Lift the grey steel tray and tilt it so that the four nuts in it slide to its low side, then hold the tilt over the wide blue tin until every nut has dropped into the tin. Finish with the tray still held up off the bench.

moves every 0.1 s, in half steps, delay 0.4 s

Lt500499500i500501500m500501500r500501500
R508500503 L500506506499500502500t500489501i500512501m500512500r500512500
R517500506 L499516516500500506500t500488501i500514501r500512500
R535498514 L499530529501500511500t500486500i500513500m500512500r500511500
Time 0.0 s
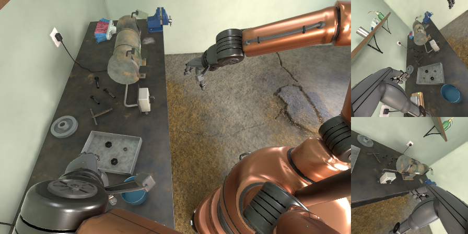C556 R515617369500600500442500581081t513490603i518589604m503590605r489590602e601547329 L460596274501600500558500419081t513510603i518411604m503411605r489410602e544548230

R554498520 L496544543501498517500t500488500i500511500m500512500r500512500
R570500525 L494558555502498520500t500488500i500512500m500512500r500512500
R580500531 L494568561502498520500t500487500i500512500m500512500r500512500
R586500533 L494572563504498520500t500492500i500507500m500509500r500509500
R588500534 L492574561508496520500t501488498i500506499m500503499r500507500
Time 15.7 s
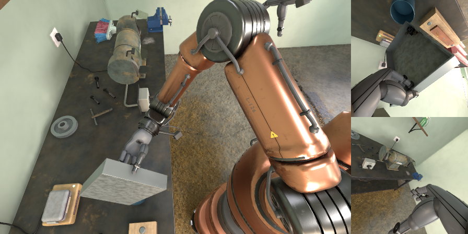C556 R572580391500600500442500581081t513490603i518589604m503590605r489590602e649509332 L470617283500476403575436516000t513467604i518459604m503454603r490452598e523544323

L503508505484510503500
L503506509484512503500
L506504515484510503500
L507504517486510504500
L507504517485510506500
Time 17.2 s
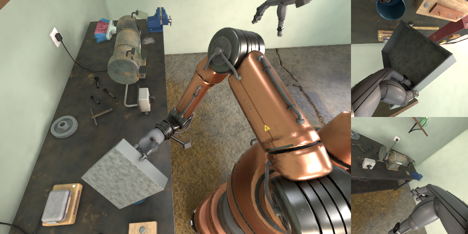C556 R572580391500600500442500581081t513490603i518589604m503590605r489590602e649509332 L472621294481441421583447519000t514467604i518458604m503454603r490453598e533564336

hold
L503498499
Lt510462473m502516489r500501500
hold
hold
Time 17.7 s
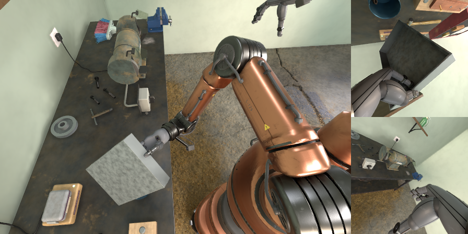C556 R572580391500600500442500581081t513490603i518589604m503590605r489590602e649509332 L475623298478434428586451518000t514467604i518458604m503454603r490454598e537570338

hold
hold
L500490500
L500482500
L501472498
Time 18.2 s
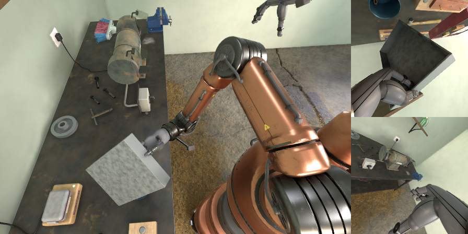C556 R572580391500600500442500581081t513490603i518589604m503590605r489590602e649509332 L475623298478434428586452518000t514467604i518458604m503454603r490453598e537571338

L501464498
L501460498
L501462498
L501470498
L500480500
L500488500
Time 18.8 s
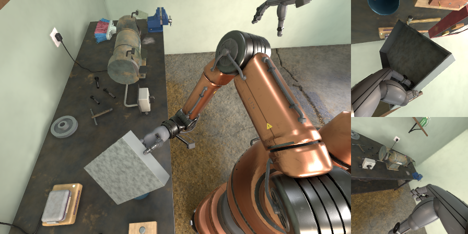C556 R572580391500600500442500581081t513490603i518589604m503590605r489590602e649509332 L475618298478434428586452518000t514467604i518458604m503454603r490453598e537566338

hold
hold
hold
hold
hold
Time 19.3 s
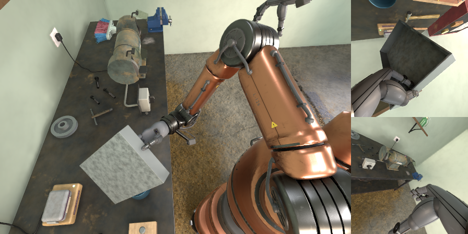C556 R572580391500600500442500581081t513490603i518589604m503590605r489590602e649509332 L475612298478434428586452518000t514467604i518458604m503454603r490453598e538560336

hold
Lt509462473r500501500
hold
hold
hold
hold
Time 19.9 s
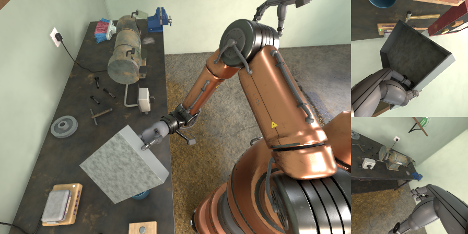C556 R572580391500600500442500581081t513490603i518589604m503590605r489590602e649509332 L475612298478434428586452518000t514467604i518458604m503454603r490453598e538560336

hold
hold
hold
hold
hold
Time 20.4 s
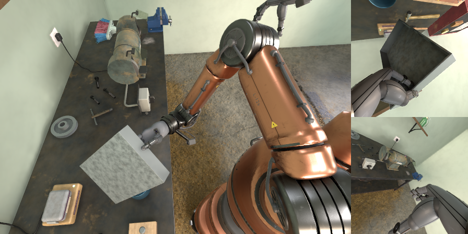C556 R572580391500600500442500581081t513490603i518589604m503590605r489590602e649509332 L475612298478434428586452518000t513467604i518458604m503454603r490453599e538560336

hold
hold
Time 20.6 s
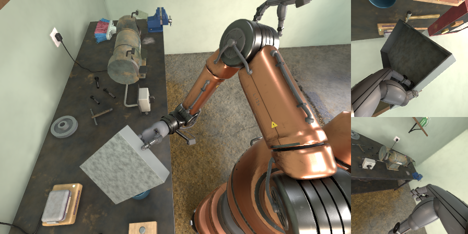C556 R572580391500600500442500581081t513490603i518589604m503590605r489590602e649509332 L475612298478434428586452518000t513467604i518458604m503454603r490453599e538560336

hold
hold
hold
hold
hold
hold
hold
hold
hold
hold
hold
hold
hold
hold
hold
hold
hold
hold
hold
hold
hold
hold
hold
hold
Lt509461473m502517488r500501500
hold
hold
hold
hold
hold
hold
hold
hold
hold
hold
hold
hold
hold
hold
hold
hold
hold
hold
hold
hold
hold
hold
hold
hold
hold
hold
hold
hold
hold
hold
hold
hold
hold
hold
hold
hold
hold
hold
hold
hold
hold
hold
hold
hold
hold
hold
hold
Lt509461472r500501500
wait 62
done
